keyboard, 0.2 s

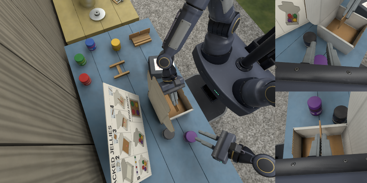R 173 721 194, 28 71 -65, -92 0 -39, 2. L 260 686 34, -69 57 44, 54 0 84, 24. Base. Camera 861, -1 94 33, 100 1 0

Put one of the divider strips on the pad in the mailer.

R> d1 f9 w1 x2
